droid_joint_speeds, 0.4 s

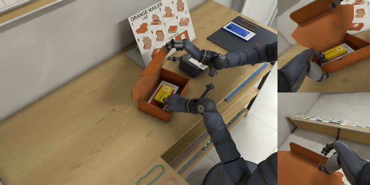R joints 25 32 -47 109 -58 -35 98, 618 -84 1104, 87 31 -38, 40 -1 91, 36, tips 15 21 124, 24 72 125, 6 72 125, -10 41 64, -22 39 60. L joints 13 13 -36 109 -3 -63 46, 527 32 916, 22 -27 -94, -97 0 -23, 36, tips 15 -21 124, 23 -73 126, 7 -72 125, -10 -41 65, -21 -39 59. Torso joints 789. Base. Camera 348 742 1855, 29 -58 -76, -89 -45 0

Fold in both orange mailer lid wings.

[-0.11, 0.24, 0.06, 0.37, 0.38, -0.15, -0.16, 0.63, 0.000, 0.000, 0.000, 0.000, 0.000, 0.000, 0.000, 0.000, 0.000, 0.000, 0.000, 0.000, 0.000, 0.000, 0.000, 0.04, 0.10, 0.17, 0.26, 0.26, -0.22, -0.03, 0.63, 0.000, 0.000, 0.000, 0.000, 0.003, -0.002, 0.000, 0.000, 0.000, 0.000, 0.000, 0.003, 0.000, 0.000, 0.000, 0.000, 0.000, 0.000, 0.000]
